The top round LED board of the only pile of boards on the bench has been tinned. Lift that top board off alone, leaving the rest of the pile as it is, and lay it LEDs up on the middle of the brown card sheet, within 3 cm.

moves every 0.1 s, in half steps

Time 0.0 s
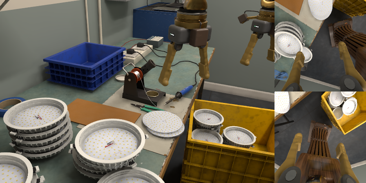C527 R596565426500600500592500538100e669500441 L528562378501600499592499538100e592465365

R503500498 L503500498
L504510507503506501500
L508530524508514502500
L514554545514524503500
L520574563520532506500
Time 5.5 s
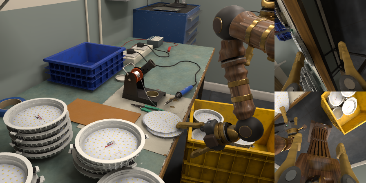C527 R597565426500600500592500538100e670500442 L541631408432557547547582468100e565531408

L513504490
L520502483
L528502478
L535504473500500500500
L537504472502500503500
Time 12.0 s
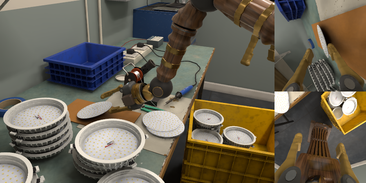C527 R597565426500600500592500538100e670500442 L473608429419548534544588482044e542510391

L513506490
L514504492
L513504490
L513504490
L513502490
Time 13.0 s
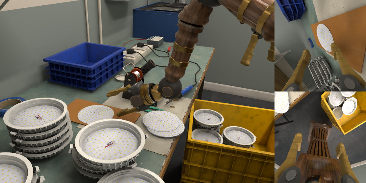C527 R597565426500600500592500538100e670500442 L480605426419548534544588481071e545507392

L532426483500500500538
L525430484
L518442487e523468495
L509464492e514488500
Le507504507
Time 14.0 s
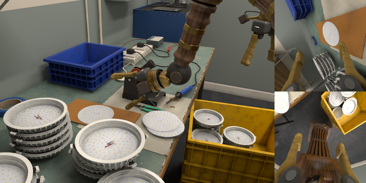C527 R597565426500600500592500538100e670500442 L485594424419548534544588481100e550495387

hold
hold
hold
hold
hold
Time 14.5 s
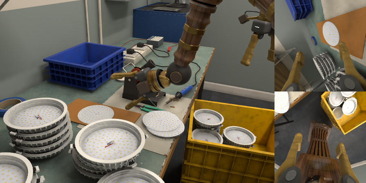C527 R597565426500600500592500538100e670500442 L485594424419548534544588481100e550495387

hold
hold
hold
hold
hold
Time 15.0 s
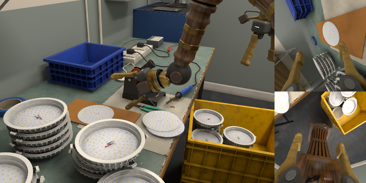C527 R597565426500600500592500538100e670500442 L485594424419548534544588481100e550495387

done
